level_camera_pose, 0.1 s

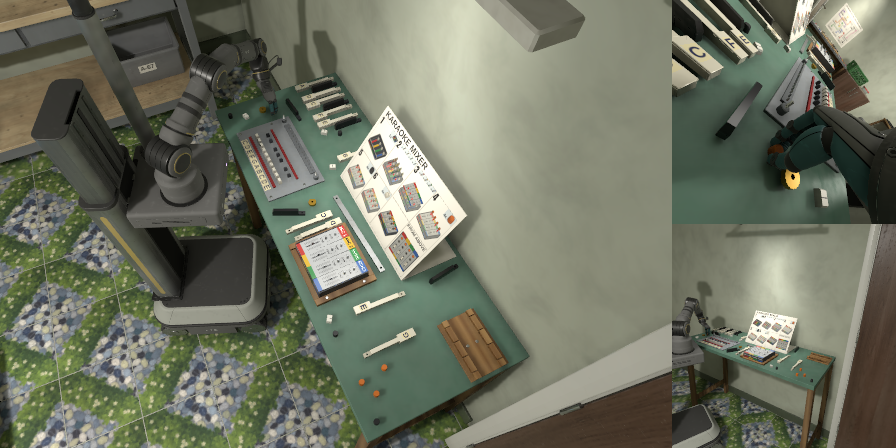R -218 1231 1221, 0 100 1, 31 0 -95, 10, tips 12 25 105, 21 46 106, 5 49 106. Base. Camera 1247, 1 86 51, 100 -1 0
R445808555500600501531500405010t500500500i500500500m500500500 B500500500

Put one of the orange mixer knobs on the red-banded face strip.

R445808555500600501531500405000t502513495i498494497m500495497
